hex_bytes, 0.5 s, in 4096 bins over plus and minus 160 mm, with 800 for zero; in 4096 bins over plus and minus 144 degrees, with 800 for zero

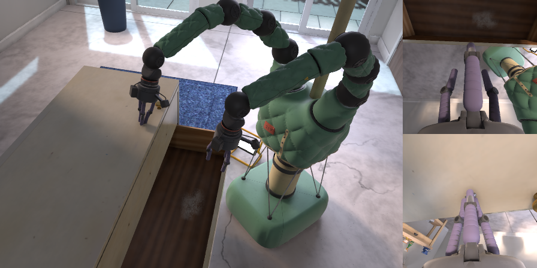R -184 796 927, -19 95 -26, 14 29 95, 15. L 98 795 734, -13 99 3, -32 -7 94, 62. Camera 1692, 3 68 73, 100 -5 0

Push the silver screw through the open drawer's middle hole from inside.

83A7FF6F27DB7B26D0AB5800800800800800800637
